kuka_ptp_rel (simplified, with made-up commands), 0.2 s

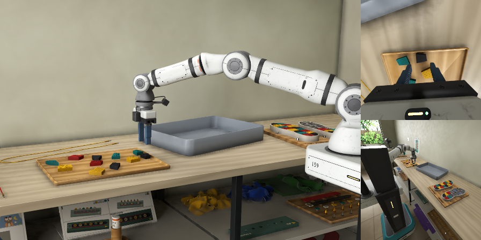R joints 50 69 39 0 72 128, 543 -576 79, 0 0 -100, -3 100 0, 49. Torso joints 507. Base. Camera 1242 1019 492, -46 -87 -19, -88 47 1

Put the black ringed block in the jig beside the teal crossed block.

PTP_REL {A1 -0.07, A2 0.99, A3 -0.43, A4 0.06, A5 -0.54, A6 1.53}
